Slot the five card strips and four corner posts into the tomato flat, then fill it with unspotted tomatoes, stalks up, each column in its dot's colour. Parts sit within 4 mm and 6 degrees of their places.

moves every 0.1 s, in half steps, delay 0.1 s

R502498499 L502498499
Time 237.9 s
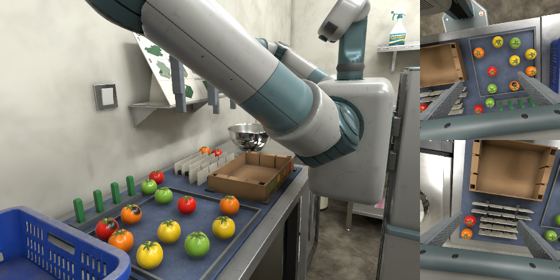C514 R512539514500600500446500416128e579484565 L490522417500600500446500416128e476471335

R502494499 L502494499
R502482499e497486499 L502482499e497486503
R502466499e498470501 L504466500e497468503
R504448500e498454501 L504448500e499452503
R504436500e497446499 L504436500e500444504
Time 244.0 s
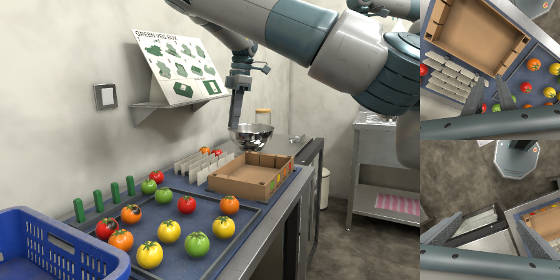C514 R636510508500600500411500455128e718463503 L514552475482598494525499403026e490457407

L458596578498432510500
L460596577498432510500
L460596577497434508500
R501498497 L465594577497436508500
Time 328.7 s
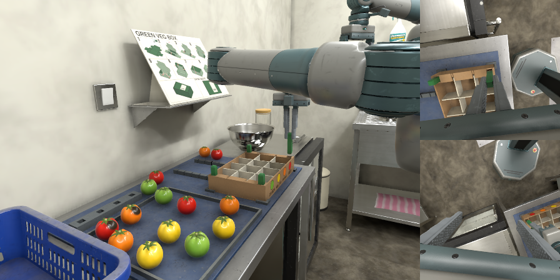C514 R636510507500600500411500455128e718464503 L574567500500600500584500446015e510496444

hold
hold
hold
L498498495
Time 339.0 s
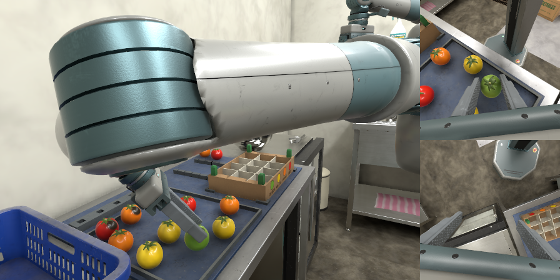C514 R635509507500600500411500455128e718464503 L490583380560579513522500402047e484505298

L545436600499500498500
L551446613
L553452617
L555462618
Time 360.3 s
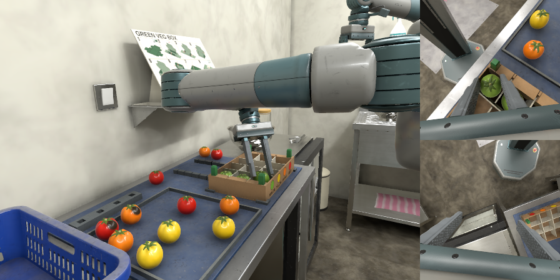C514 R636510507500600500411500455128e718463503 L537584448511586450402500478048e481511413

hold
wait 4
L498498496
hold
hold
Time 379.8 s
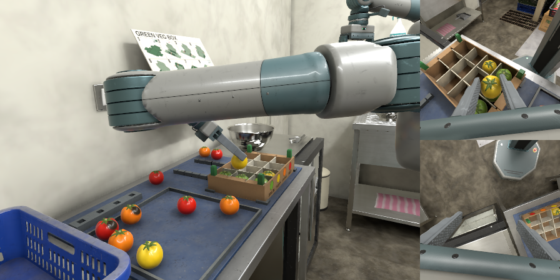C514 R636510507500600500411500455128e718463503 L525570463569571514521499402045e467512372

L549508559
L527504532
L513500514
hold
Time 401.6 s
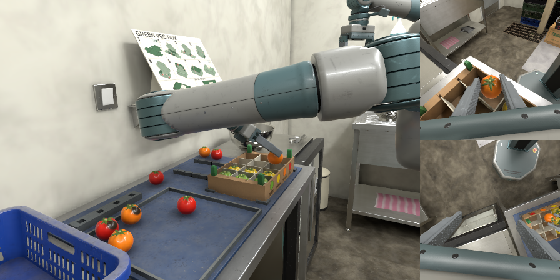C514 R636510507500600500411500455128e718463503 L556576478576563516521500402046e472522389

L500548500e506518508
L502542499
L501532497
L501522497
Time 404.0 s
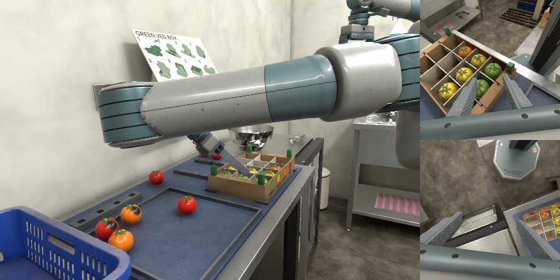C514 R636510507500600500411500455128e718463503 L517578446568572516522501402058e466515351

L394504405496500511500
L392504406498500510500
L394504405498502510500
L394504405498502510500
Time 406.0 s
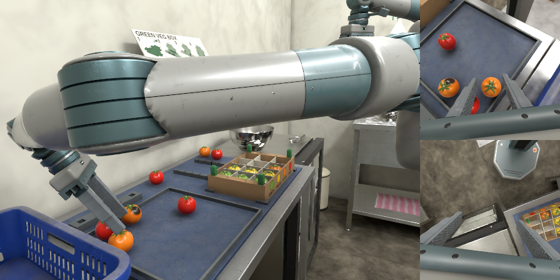C514 R635510507500600500411500455128e718463503 L444581383550586511521500402058e472507320

L502538499
L502548499
L502542499
L502526499
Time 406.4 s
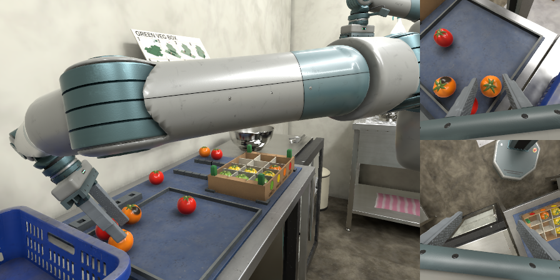C514 R635510507500600500411500455128e718463503 L444588383551586510521500402058e472509321

hold
hold
L504498498500500500497
hold
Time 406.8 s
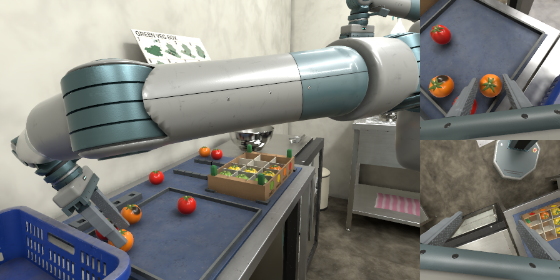C514 R635509507500600500411500455128e718463503 L444590383550586511521500402055e472509321

L502498499500500500497
hold
L502498499500500500497
hold
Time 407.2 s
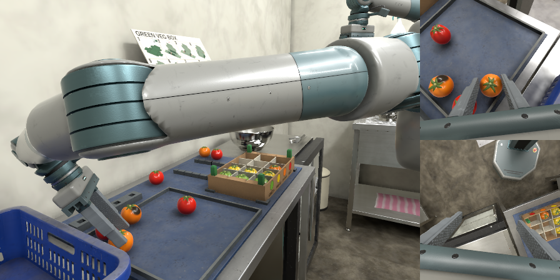C514 R635509507500600500411500455128e718463503 L444590383551586510521500402050e472509322

hold
L504496498501500502497
hold
hold
hold
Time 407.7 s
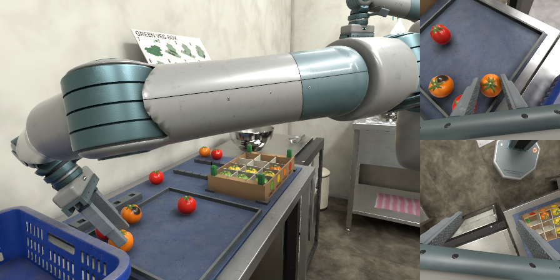C514 R635510507500600500411500455128e718463503 L444590383550586511521500402048e472509321

L503478501
L506460504
L521444523
L542440545
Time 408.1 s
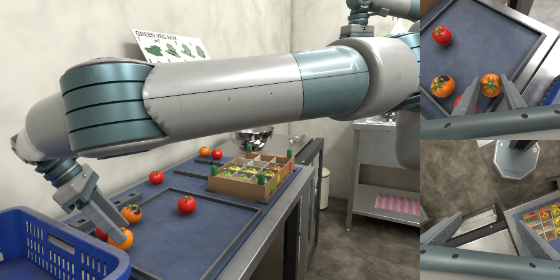C514 R635510507500600500411500455128e718463503 L444587384550586511521500402048e472508320

L564442570501500497500
L579446587
L588452598
L591456604
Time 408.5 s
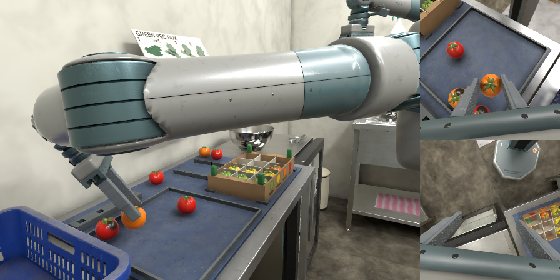C514 R636509507500600500411500455128e718463503 L455577396551586511521500402048e472508322

L591462604
L592464606
L591466604
L592466606501500497500e482506567
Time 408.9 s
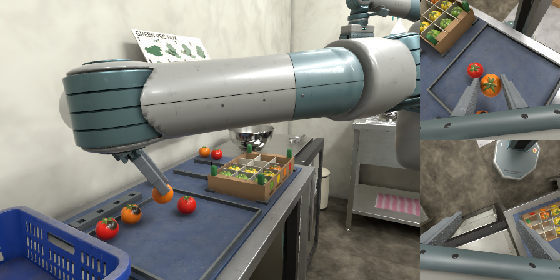C514 R635510507500600500411500455128e718463503 L470571414551586511521500402048e469509329

L592470606
L592472606
L592474608
L591478608
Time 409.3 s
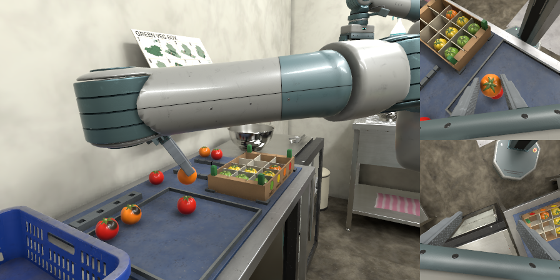C514 R635510507500600500411500455128e718463503 L485567432551585511521500402048e467511343

L591482608
L589486609
L588492612e502512616
L584498613e507508622
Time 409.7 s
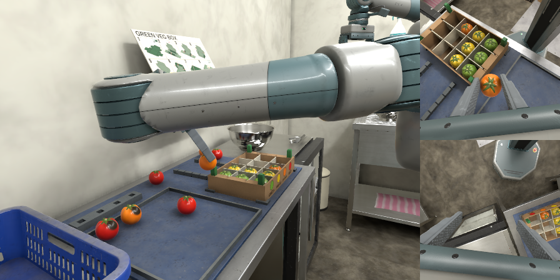C514 R635510507500600500411500455128e718463503 L499564450551585511521499402048e466513361

L582506614e513512621
L580512615e519510625
L577518617e526514626
L574524616501498502500
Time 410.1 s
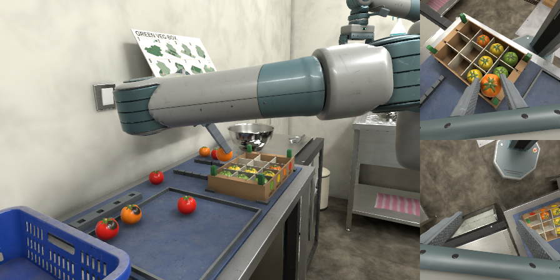C514 R636510507500600500411500455128e718463503 L513566470552585510521499402048e468514381

L571526613
L566528608
L555524587501500502500
L540518565
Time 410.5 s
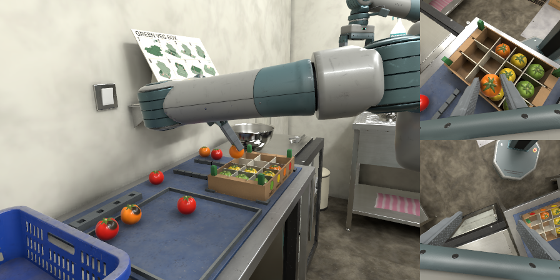C514 R636510507500600500411500455128e718463503 L525571490551585510521499402048e475517401

L523508536
hold
hold
hold
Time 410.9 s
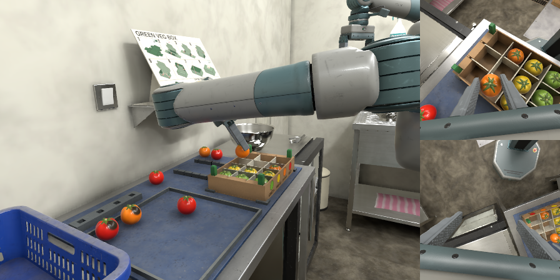C514 R636510507500600500411500455128e718463503 L529573497551586510521499402048e478518406

hold
hold
hold
hold
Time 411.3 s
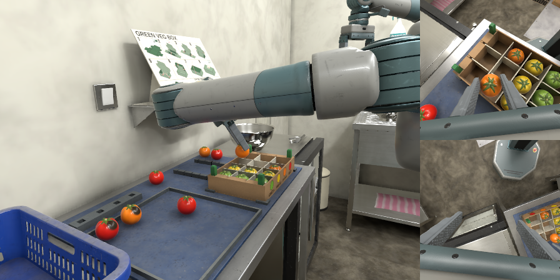C514 R636510507500600500411500455128e718463503 L529572497551586511521500402048e477518406

L498498496
hold
hold
hold
hold
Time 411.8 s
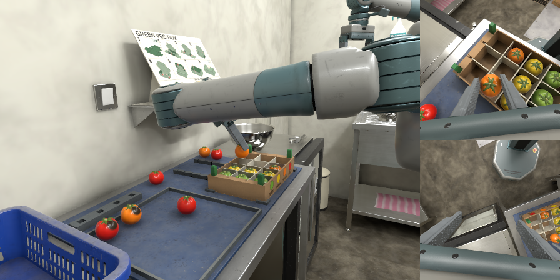C514 R636510507500600500411500455128e718463503 L528573496551586511521500402048e477518405

L502518499
L502538499
L502558499
L500560500
L501550497
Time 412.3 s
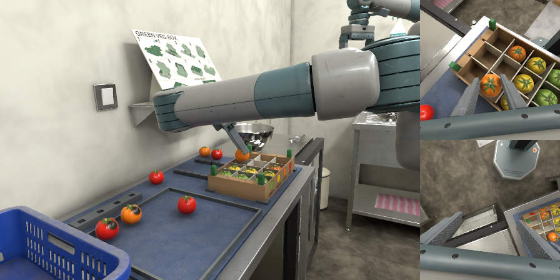C514 R636510507500600500411500455128e718463503 L529579497551586511521500402048e478522406

L501536497
L501520497
hold
hold
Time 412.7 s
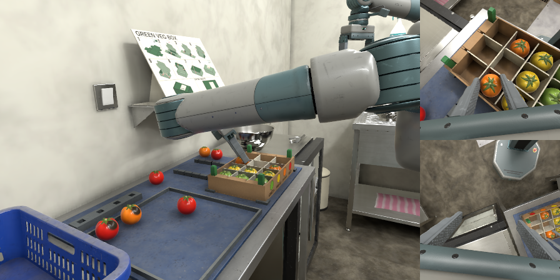C514 R636510507500600500411500455128e718463503 L529586497551586511521500402048e479525405

hold
L501498497500500500504
hold
L501496497
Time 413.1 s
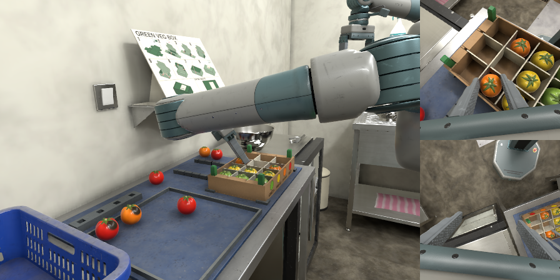C514 R636510507500600500411500455128e718463503 L529586497551586511521500402052e479525405

L501482497
L500468500501502502500
L493462510499508513500
L486468522496516526506
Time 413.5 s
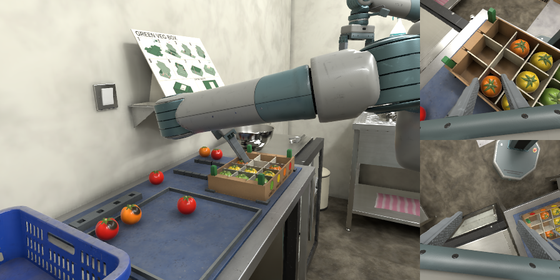C514 R636510507500600500411500455128e718463503 L528583497550586510521500402052e479523406

L471480544496526544500
L455490562495536557500
L441496579497542567500
L432500588502548572500e587440614
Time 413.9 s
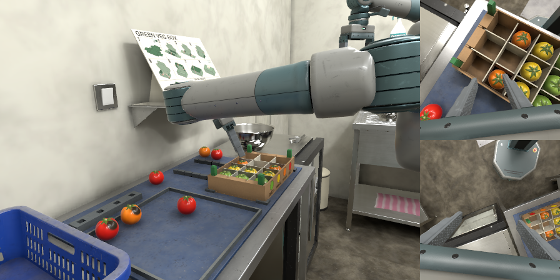C514 R636510507500600500411500455128e718463503 L523580505529596502505501400058e487513422

L426502595507550574500e585448602
L423504601512552571500
L421506606519552571500
L418502614523552566500
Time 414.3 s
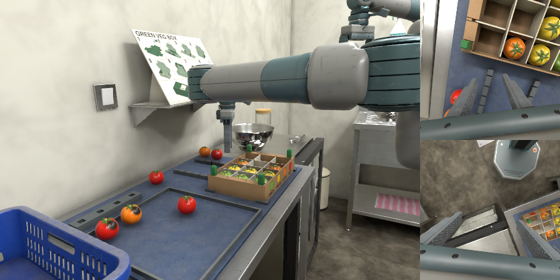C514 R636510507500600500411500455128e718463503 L511581521489599503475500403058e500506437

L416500621529554564500
L416502626531556559500
L416498626532556551500
L420496619530554541500
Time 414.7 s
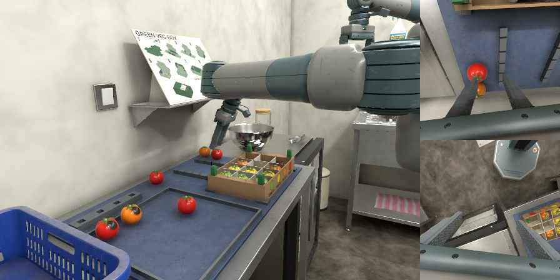C514 R636510507500600500411500455128e718463503 L497581542459588526446500416058e507507442

L434494598524544529500
L451494571519534518500
L472496539513520509500
hold
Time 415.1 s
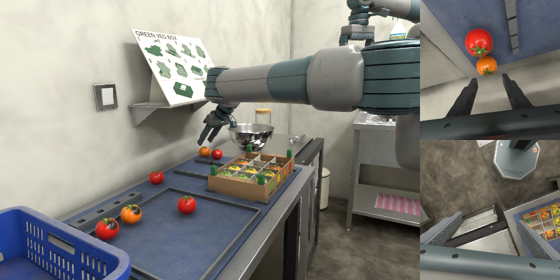C514 R636510508500600500411500455128e718463503 L487581558455576547428500431058e508510443

L496498502
hold
hold
L503512497
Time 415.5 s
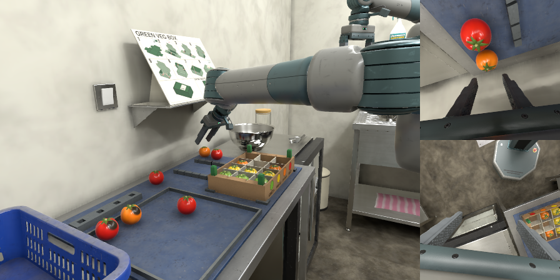C514 R636510507500600500411500455128e718463503 L486580560455574550426500433058e507511443

L505524496
L505536496
L501536497
L501532497
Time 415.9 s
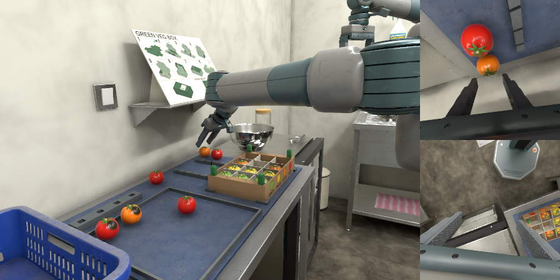C514 R636510507500600500411500455128e718463503 L486586560455574550426500433058e508514443

L500526496
L500516496
hold
hold
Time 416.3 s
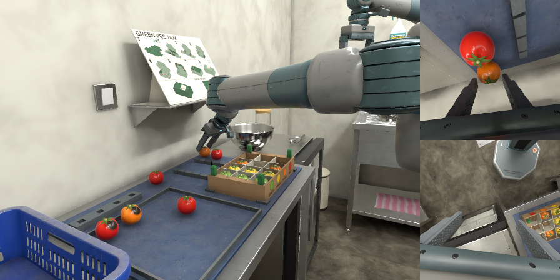C514 R636510507500600500411500455128e718463503 L486589560455574550426500433058e509516444

L500498496500500500497
L500498496500500500496
hold
L500498496500500500497
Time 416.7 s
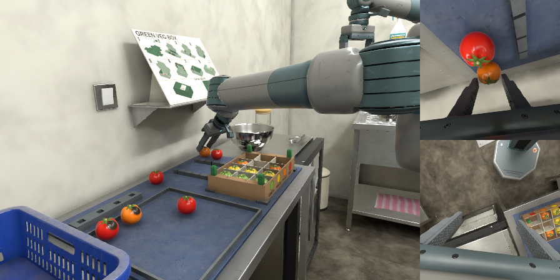C514 R636510507500600500411500455128e718463503 L486590560455574550426500433054e509516444

hold
L500496496500500500497
hold
hold
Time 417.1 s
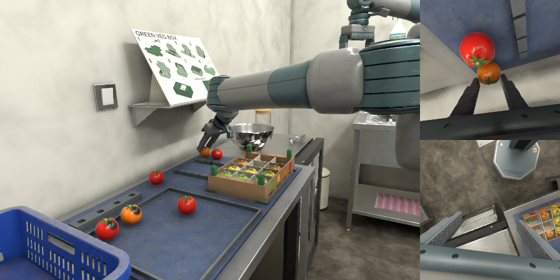C514 R636510507500600500411500455128e718463503 L486590559455574550426500433049e509516444

L499496498500500500497
hold
hold
L500498496
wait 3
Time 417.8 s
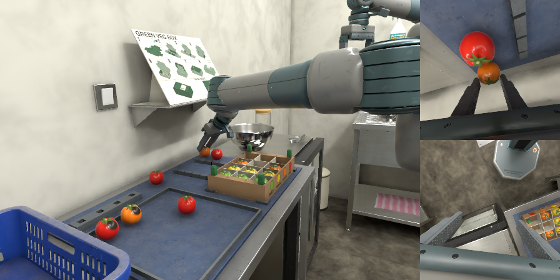C514 R636510507500600500411500455128e718463503 L486590560455575549426500433047e509516444

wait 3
L500496496
hold
hold
L500476496
L501454493
L510430484503502503500
L522424470507504506500
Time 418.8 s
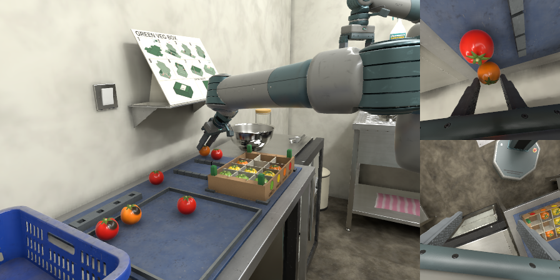C514 R636510508500600500411500455128e718463503 L486585559455574550426500433047e507512442

L542428446510508508500
L556438424511512510500
L569454405510516507500
L576466396506518504500
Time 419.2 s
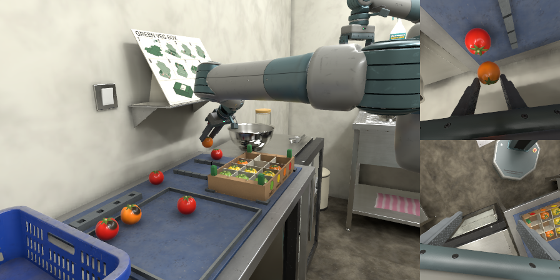C514 R636510507500600500411500455128e718463503 L493574550454569556423500437047e496504433

L580478389500522500500
L581484389497524499500
L583492388495524498500
L585496387495524498500
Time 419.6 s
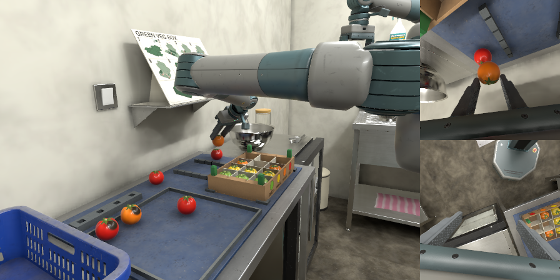C514 R636510507500600500411500455128e718463503 L507570532461568562415500447047e486500421

L585500387494524496500
L587502386494526496500
L584504385494526496500e473492455
L585506387492526497500
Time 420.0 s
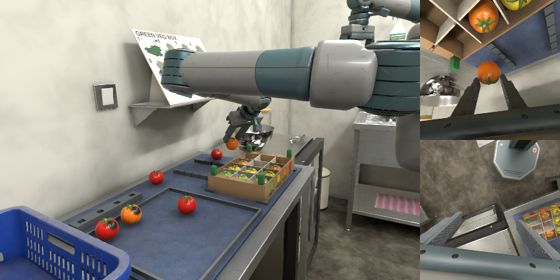C514 R636510507500600500411500455128e718463503 L521570514471570565408500460047e480499412

L583508388492526497500
L579508394492524497500
L566508413493522499500
L549506434496516500500
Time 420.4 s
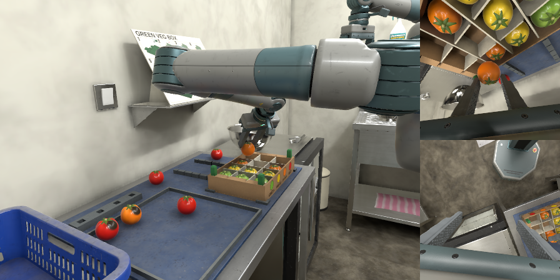C514 R636510507500600500411500455128e718463503 L535571495482573566404500474047e478498407

L529506463
L513502481497504499500
L504500494
hold
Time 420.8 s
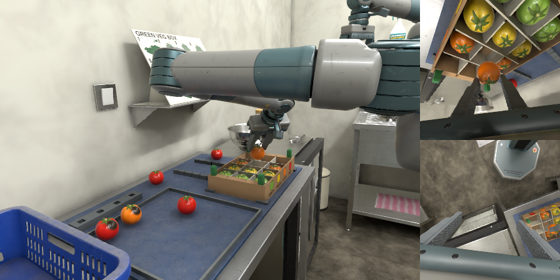C514 R636510507500600500411500455128e718463503 L539572489486574566402500479047e477499406

hold
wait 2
L502498499
L502500499
hold
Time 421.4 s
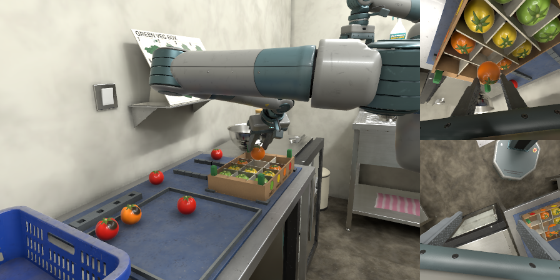C514 R636510507500600500411500455128e718463503 L540572489486575565402500479047e477499406

hold
hold
L501512497
L501528497
L501546497e504532509
